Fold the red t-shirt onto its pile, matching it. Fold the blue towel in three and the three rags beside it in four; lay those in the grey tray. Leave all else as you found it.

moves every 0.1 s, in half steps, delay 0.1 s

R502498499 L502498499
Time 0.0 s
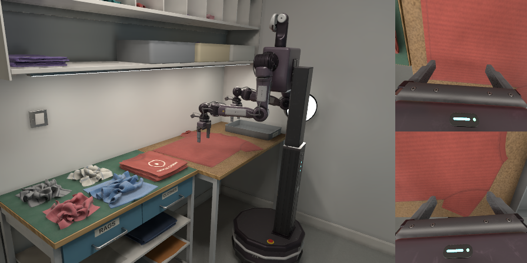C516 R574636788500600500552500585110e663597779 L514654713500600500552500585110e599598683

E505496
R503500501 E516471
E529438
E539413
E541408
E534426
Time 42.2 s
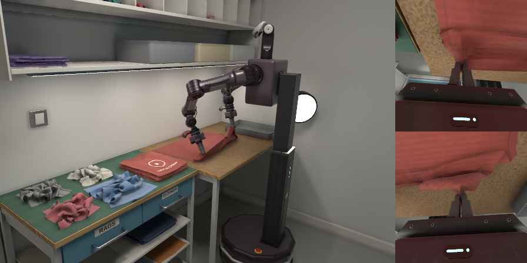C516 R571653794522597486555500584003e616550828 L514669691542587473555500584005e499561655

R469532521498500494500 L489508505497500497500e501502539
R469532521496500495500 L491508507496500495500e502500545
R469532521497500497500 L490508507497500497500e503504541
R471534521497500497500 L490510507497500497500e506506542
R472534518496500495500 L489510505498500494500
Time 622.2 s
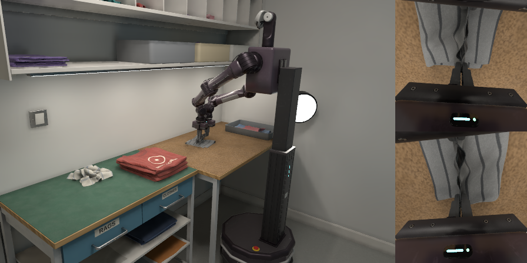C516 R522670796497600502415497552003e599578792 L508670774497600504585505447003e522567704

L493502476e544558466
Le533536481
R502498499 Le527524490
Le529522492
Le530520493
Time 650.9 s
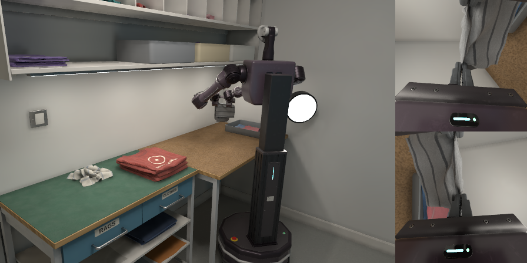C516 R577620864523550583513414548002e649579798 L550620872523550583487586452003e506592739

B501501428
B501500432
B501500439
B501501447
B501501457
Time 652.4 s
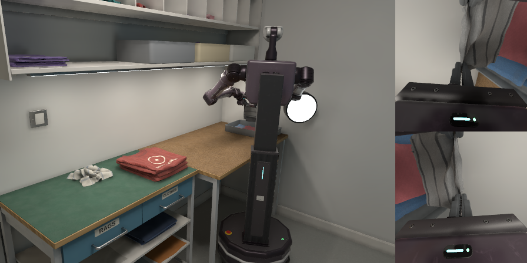C516 R633620868550550571529414541002e680579779 L609620885550550570471586459003e525592776

hold
hold
hold
hold
hold
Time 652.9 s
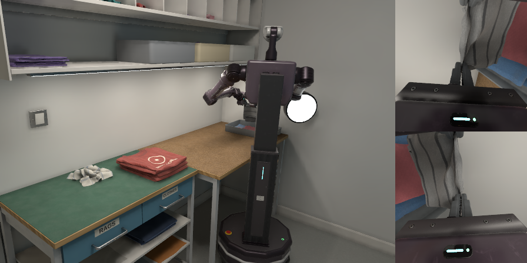C516 R633620867550550571529414541002e680579779 L609620884550550570471586459003e525592776

hold
hold
hold
hold
hold
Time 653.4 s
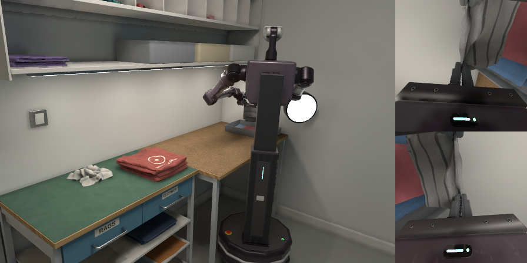C516 R633620867550550571529414541002e680579779 L609620884550550570471586459003e525592776

hold
hold
hold
hold
hold
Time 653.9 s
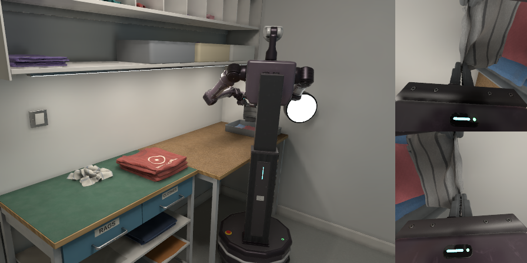C516 R633620867550550571529414541002e680579779 L609620884550550570471586459003e525592776

hold
hold
hold
hold
hold
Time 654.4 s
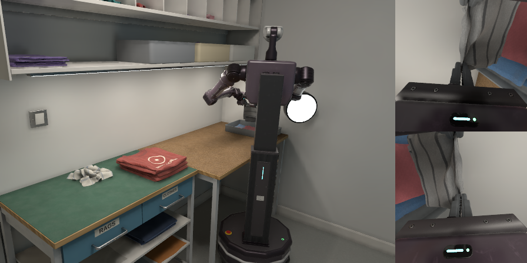C516 R633620867550550571529414541002e680579779 L609620884550550570471586459003e525592776

hold
hold
hold
R506502501 L506500501
R511504506 L511504506
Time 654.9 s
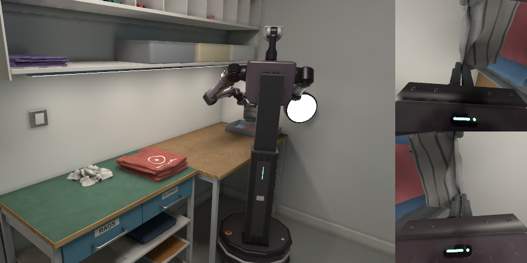C516 R633620868550550571529414541002e680579779 L609620885550550570471586459003e525592776

R516508514 L516508512
R519512518500502500500 L521512517500502500500
R523516519 L523514521
R523516521 L523514521
R525516523500502500500 L525514521
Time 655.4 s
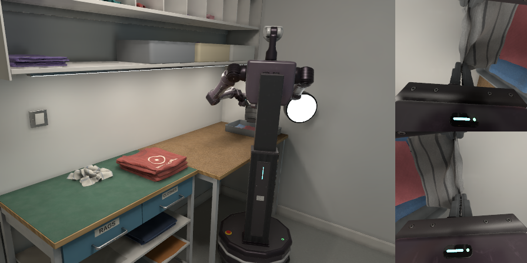C516 R637624873551550570529413541002e680578780 L614624890551550570471586459003e531593780

R525518521 L525516521502502500500
R521520521 L523518521
R519520521 L519522521
R519522520 L519522521
R519524520 L519522520
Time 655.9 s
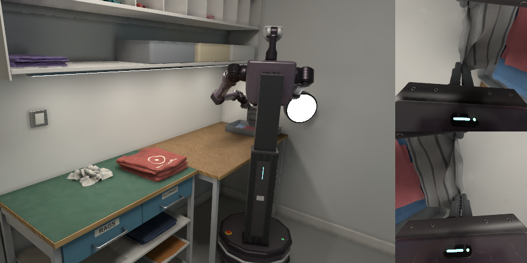C516 R643630880551550570529414541002e678577781 L620630897552550570471587460003e540592784

R519524520 L517524518
R519524518 L517524518
R514528514 L514528514
R512530510 L512528510
R506530501 L505530503500500502500
